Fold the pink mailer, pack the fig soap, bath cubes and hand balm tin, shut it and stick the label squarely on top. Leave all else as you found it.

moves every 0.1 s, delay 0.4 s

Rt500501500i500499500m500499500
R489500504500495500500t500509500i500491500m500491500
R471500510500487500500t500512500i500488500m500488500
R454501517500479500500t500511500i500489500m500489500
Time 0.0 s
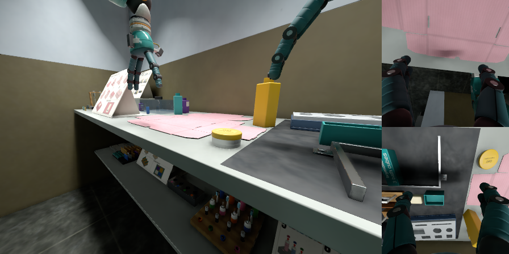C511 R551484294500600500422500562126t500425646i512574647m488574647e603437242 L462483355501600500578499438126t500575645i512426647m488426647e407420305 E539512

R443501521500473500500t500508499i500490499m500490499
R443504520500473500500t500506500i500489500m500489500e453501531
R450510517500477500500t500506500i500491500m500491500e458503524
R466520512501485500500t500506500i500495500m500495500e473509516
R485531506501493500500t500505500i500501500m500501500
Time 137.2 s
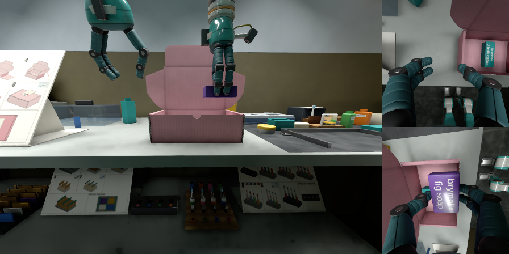C511 R512490335504599509500509400047t500467645i512532647m488532647e577446301 L455478332500591542600500500049t500534645i512467646m488467647e387443281 E500512

R480501506
R494500502
hold
hold
R500500500
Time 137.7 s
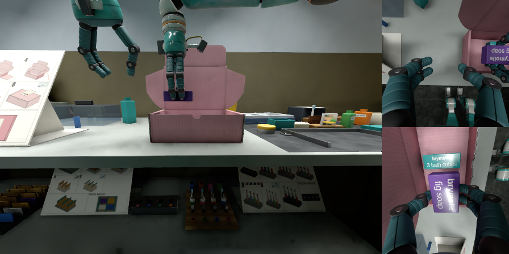C511 R489492341504599509500509400047t500467645i512532647m488532647e553446303 L453477332500591542600500500049t500534645i512467646m488467647e386443280 E500512

hold
R499509504
R499525510
R499539511
R499544506
R500539502
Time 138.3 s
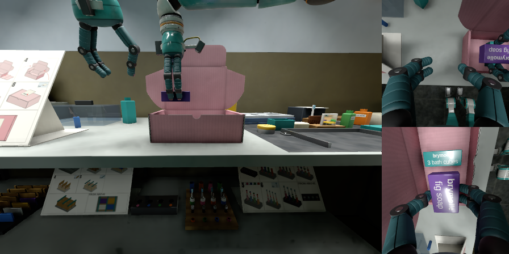C511 R489492342504599510500510400047t500467645i512532647m488532647e553447304 L453477332500591542600500500049t500534645i512467646m488467647e386443280 E500512

R500529500
R500520500
R500516499
R500511500
R500505500
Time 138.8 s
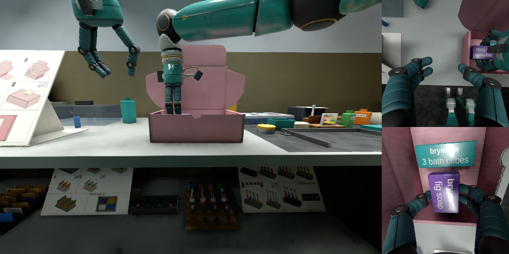C511 R489512345504599509500509400047t500467645i512532647m488532647e553458305 L453477332500591542600500500049t500534645i512467646m488467647e386443280 E500512

hold
hold
Rt500510498i500492499m500491499
Rt500503500i500497500m500497500
Rt500499500i500501500m500501500
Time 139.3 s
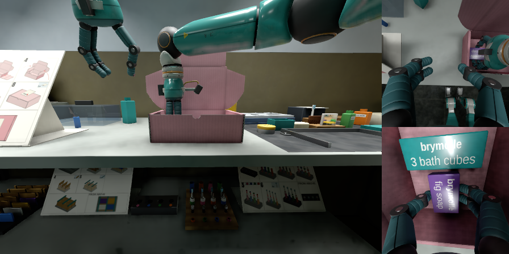C511 R488518345504599510500510400049t500467646i512532647m488533647e553460305 L453477332500591542600500500049t500534645i512467646m488467647e386443280 E500512

Rt500498500i500502500m500502500
Rt500497500i500503500m500503500
Rt500496500i500504500m500504500
Rt500496500i500504500m500504500
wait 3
R500497500
R500480500
R500461500
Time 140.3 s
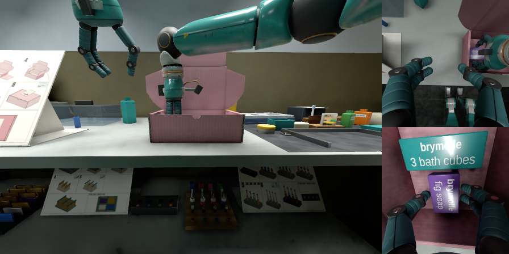C511 R488518345504599510500510400059t500461646i512538647m488538647e553461305 L453477332500591542600500500049t500534645i512467646m488467647e386443280 E500512

R500447496
R503444492t500496500i500504500m500504500
R520459490t500490500i500510500m500510500e520474496
R540479490e542487497
R557493492e557496495
R565500494
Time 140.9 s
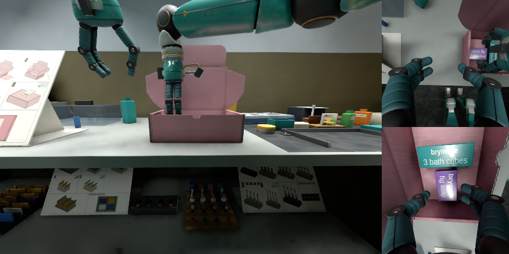C511 R489500344503599510500510400060t500461646i512538647m488538647e553450304 L453477332500591542600500500049t500534645i512467646m488467647e386443280 E500512

R568502496
R568503499i500501500
R568503501
R567504503
R565506505
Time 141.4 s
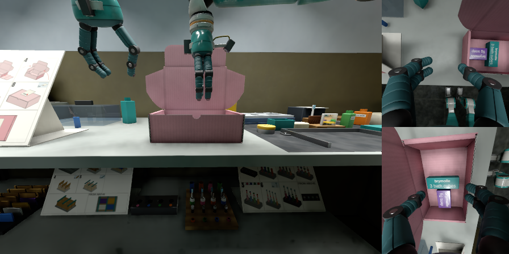C511 R515492340503599510500510401079t500451646i512547647m488547647e582446300 L453477332500591542600500500049t500534645i512467646m488467647e386443280 E500512

R559508508499500500500
R545512515497500501500
R531517523495499501500
R519521530494499501500
R513522530494499501500
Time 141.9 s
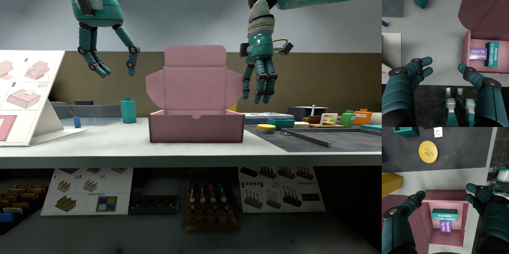C511 R551494341503599510500510400079t500451646i512548647m488548647e607450287 L453477332500591542600500500049t500534645i512467646m488467647e386443280 E500512

R507514519
hold
R500500500501500500500
hold
R500502500
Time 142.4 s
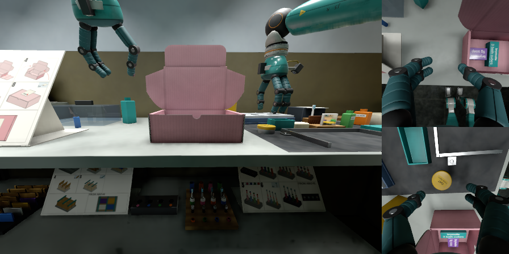C511 R565504354500600500502500400079t500451646i512548647m488548647e603455291 L453477332500591542600500500049t500534645i512467646m488467647e386443280 E500512

R501512500
R502522499
R501525499t500504500i500497500m500497500
R501523500t500503500e503506498
R500521500t500503500i500498500m500498500
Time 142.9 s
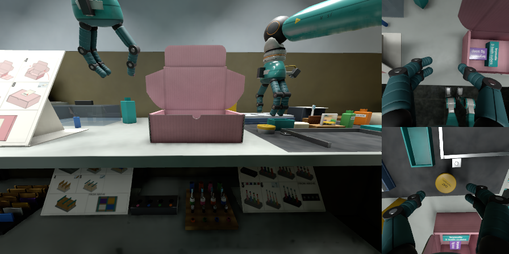C511 R565505355500600500502500400079t500451646i512548647m488548647e604456291 L453477332500591542600500500049t500534645i512467646m488467647e386443280 E500512

R500519500t500507500i500495500m500495500
R500513500t500499500i500499500m500499500
Rt500506500i500494500m500494500
Rt500498500i500501500m500501500
Ri500501500
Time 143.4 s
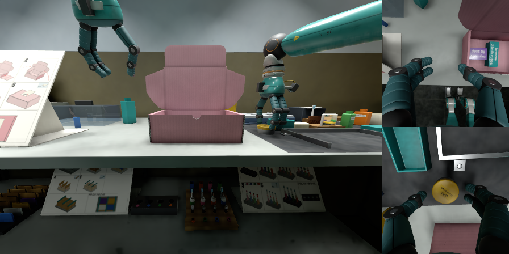C511 R565518354500600500502500400074t500454646i512545647m488545647e605461291 L453478332500591542600500500049t500534645i512467646m488467647e386443280 E500512

Rt500504500i500496500m500496500
Rt500505500
hold
Rt500505500i500495500m500495500
Rt500505500i500495500m500495500
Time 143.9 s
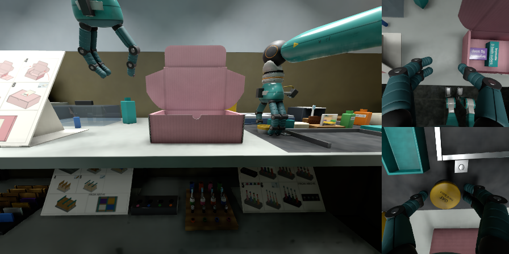C511 R565520354500600500502500400069t500457646i512542647m488543647e605461291 L453478332500591542600500500049t500534645i512467646m488467647e386443280 E500512

Rt500505500i500495500m500495500
Rt500505500i500495500m500495500
Rt500505500i500495500m500495500
Rt500501500i500495500m500499500
Rt500504499i500497499m500497499
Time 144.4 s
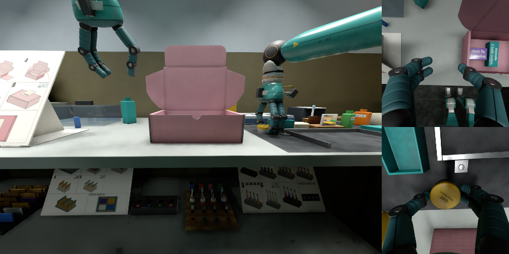C511 R565520354500600500502500400053t500465646i512535647m488535647e605461291 L453478332500591542600500500049t500534645i512467646m488467647e386443280 E500512

Rt500509498i500494499m500493499
Rt500515497i500491498m500489498
R499497500t500514497i500490498
R499482499t500514497i500489498m500488498
R498466496
R493455487500501500500
R487453478
